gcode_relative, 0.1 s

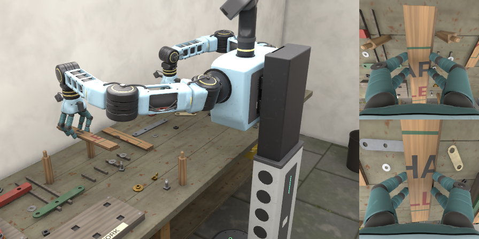R 438 -42 950, 4 -8 -100, 0 -100 8, 44, tips 19 -28 130, 19 32 131, -19 32 131, -19 -28 131. L 484 444 986, 0 -1 -100, 1 -100 1, 36, tips 19 26 130, 19 -27 131, -19 -27 131, -19 26 130. Base. Camera -549 1173 1593, 55 -72 -42, -80 -61 -1

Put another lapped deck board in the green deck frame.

T1 G91 G1 X0.0 Y0.0 Z0.0 A0.0 B0.0 C0.0 S29.0
T2 G91 G1 X0.0 Y0.0 Z0.0 A0.0 B0.0 C0.0 S21.6
M100 (base) -1.9 -11.3 0.0
